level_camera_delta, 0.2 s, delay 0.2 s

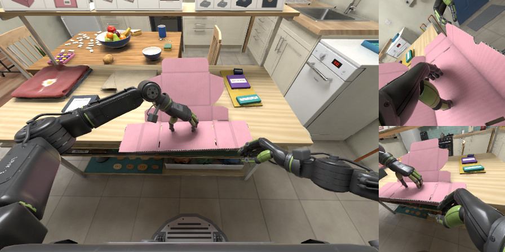R 189 456 244, -71 71 5, 6 -2 100, 10, tips 15 34 124, 21 59 125, 4 59 126, -12 60 122, -28 62 109. L -29 485 390, 1 100 2, -100 1 -3, 73, tips 16 -3 124, 21 -91 125, 4 -91 125, -12 -92 122, -27 -91 109. Base. Head 0 50. Camera 1302, 0 77 64, 100 0 0

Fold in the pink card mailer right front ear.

R485505538499491500501t500500500i500500500m500500499r500501500l500501500 L498511496499500499485t504496501i500500500m500501500r500499500l499499499 B500500500
